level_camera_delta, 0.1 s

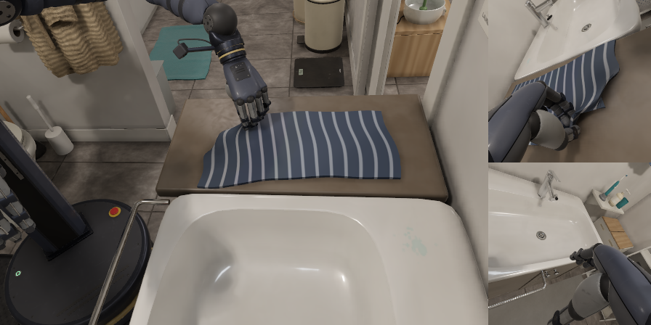R -338 341 277, 0 100 0, 62 0 -79, 96, tips 15 -12 123, 21 106 124, 4 106 125, -13 107 122, -28 104 102. L -67 576 637, 3 100 -7, -37 8 92, 9, tips 15 -33 124, 21 -60 126, 4 -54 125, -13 -50 121, -27 -53 109. Camera 1434, -9 74 66, 99 12 0

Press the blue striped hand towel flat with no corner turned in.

R501500500500500500500 L499504502501500501491t505465483i499520491m501510495r500498500l500500500
